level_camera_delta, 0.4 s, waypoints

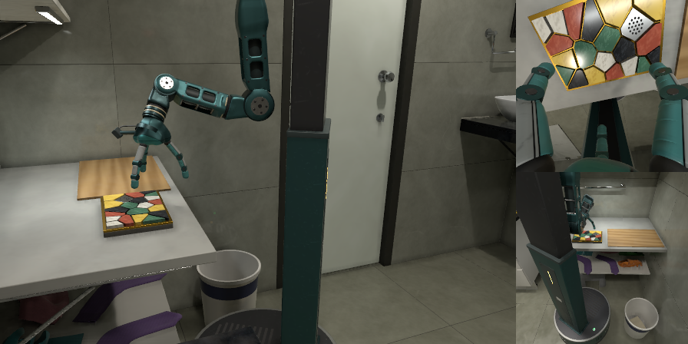R -284 350 1114, 0 100 0, 39 0 92, 148, tips 0 -84 152, 73 42 153, -73 42 152. Base. Camera 470, 0 29 96, 100 -1 0

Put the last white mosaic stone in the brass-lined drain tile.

done
